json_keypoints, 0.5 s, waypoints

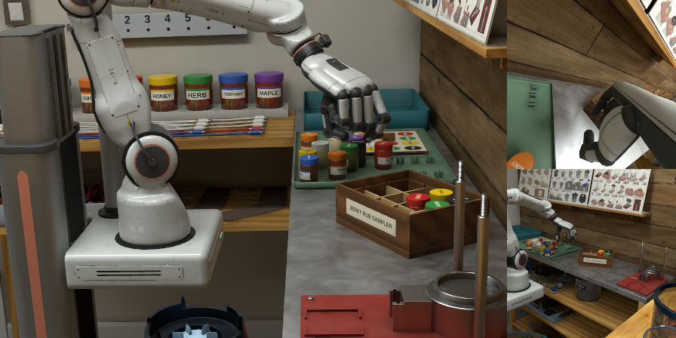R 486 17 116, 8 -4 -100, 80 -60 9, 20, tips 24 37 155, 24 96 157, 9 61 105, -14 58 93, -30 56 84. Base. Camera 410 -1591 509, -8 96 -26, 100 7 -4
{"arm": {"points": [476.3, 21.0, 235.5, 470.0, 28.7, 114.2, 502.0, 4.8, 117.7], "thumb": [23.7, 37.4, 155.2], "index": [23.8, 96.1, 157.0], "middle": [9.2, 61.4, 104.9], "ring": [-14.5, 57.7, 93.2], "little": [-30.4, 55.6, 84.5]}, "base": [0.0, 0.0, 0.000]}

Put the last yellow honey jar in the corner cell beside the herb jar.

{"arm": {"points": [380.4, 169.6, 217.8, 370.7, 178.1, 96.8, 399.1, 149.6, 99.3], "thumb": [24.2, 36.6, 155.1], "index": [23.7, 96.1, 156.0], "middle": [9.2, 61.7, 104.6], "ring": [-14.6, 57.5, 93.2], "little": [-30.4, 55.8, 84.1]}, "base": [-0.1, 0.0, 0.000]}
